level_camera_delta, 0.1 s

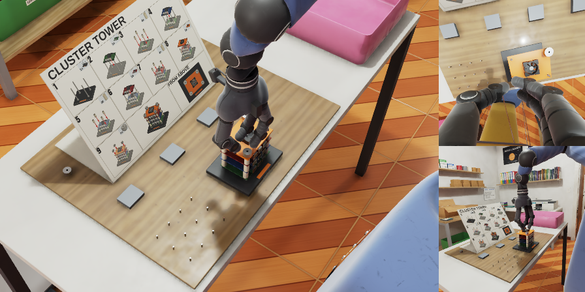R 46 921 746, 3 100 2, 77 -3 64, 9, tips 0 -16 177, 15 8 175, -15 22 181. Camera 1088, 0 78 62, 100 0 0

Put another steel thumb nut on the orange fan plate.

R463493491500488499512t500494500i500512502m500501498
